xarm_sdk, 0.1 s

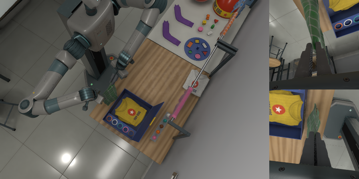R 345 -376 336, 0 26 -97, -100 0 0, 2. L 348 -250 336, -15 -48 -86, 95 -30 0, 9. Base. Camera 709 -545 1586, -15 26 -95, 84 55 1
right.set_servo_cartesian([344.7, -376.0, 335.7, 179.9, 15.2, -90.0])
right.set_gripper_position(15)
left.set_servo_cartesian([347.8, -249.9, 335.5, 179.8, 30.1, 72.4])
left.set_gripper_position(60)
base.move(0.0, 0.0, 0.0)

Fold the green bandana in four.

right.set_servo_cartesian([372.1, -375.8, 322.6, 181.5, 15.3, -89.6])
right.set_gripper_position(16)
left.set_servo_cartesian([375.0, -248.9, 321.7, 178.6, 29.1, 71.8])
left.set_gripper_position(28)
base.move(0.1, 0.1, 0.0)
